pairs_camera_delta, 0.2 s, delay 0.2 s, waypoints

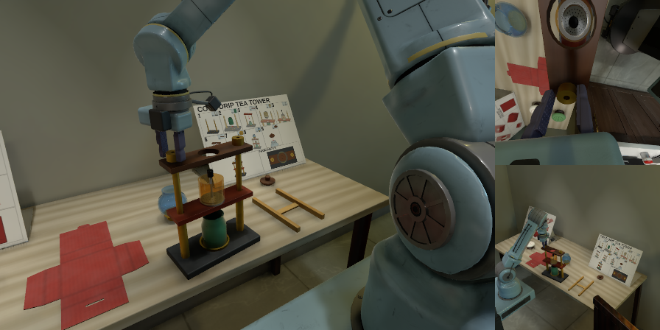R -134 -21 553, 1 91 41, 84 21 -50, 35. Camera 477, -1 -92 -40

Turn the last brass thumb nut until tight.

position x=+2 y=-6 z=+13 rotation rx=-0.5 ry=-43.2 rz=-19.0 grip=-1
